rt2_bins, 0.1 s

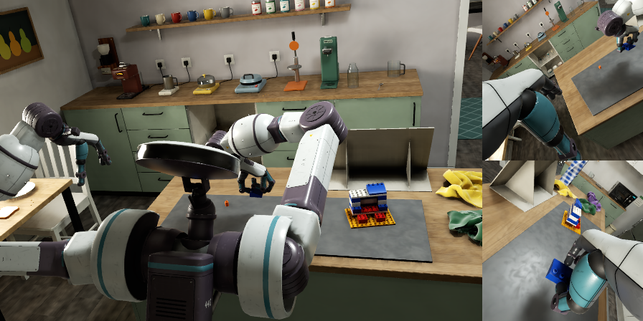R 699 26 124, 1 2 -100, 9 -100 -2, 25, tips 25 28 134, 25 89 136, 9 56 79. L 361 459 395, 0 0 -100, -100 1 0, 119, tips 21 14 152, 30 -130 154, 6 -130 154. Base. Camera -707 -433 962, 85 31 -42, 28 -95 -13

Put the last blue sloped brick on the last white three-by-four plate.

0 131 108 131 129 129 105 235 128 128 128 128 128 128 128 128 128 128 128 128 128 128 128 0 128 128 128 128 128 128 128 128 128 128 128 128
